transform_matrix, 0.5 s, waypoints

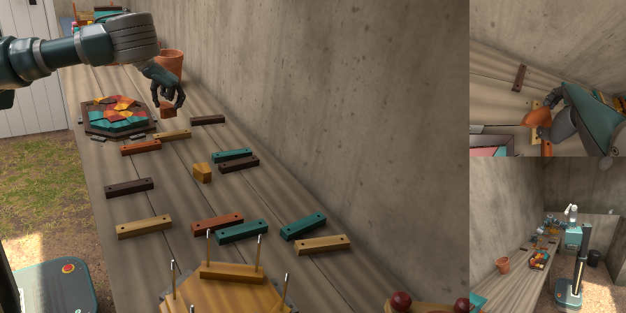R 517 -54 115, 0 0 -100, 87 -49 0, 42, tips 15 16 124, 24 73 125, 6 74 125, -11 42 56, -22 41 51. Base. Camera 144 -1131 625, 43 73 -52, 88 -48 5
matrix: 0.490 0.871 -0.003 0.517 0.871 -0.490 0.001 -0.054 -0.001 -0.003 -1.000 0.115; gripper: 0.042; thumb: 0.015 0.016 0.124; index: 0.024 0.073 0.125; middle: 0.006 0.074 0.125; ring: -0.011 0.042 0.056; little: -0.022 0.041 0.051
base: 0.000 0.000 0.000

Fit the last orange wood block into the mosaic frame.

matrix: 0.802 0.597 0.001 0.474 0.597 -0.802 0.002 0.131 0.002 0.000 -1.000 0.099; gripper: 0.028; thumb: 0.016 0.025 0.124; index: 0.023 0.067 0.124; middle: 0.006 0.069 0.124; ring: -0.010 0.042 0.056; little: -0.021 0.041 0.052
